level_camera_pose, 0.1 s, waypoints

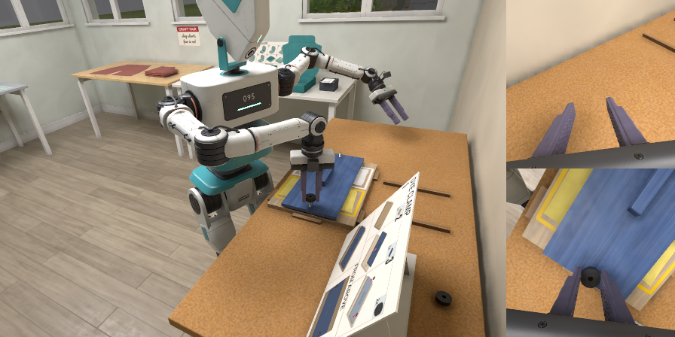R 150 607 837, 0 100 0, 100 0 -4, 32. L 639 563 1341, 44 65 -62, -82 0 -58, 55. Base. Camera 679, -3 50 86, 100 6 0
R537652459500600500600500496032 L660641585544565438418500442055 B500500500

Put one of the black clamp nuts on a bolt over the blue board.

R537654459501600501600499495000 L660641585544565438418499442055
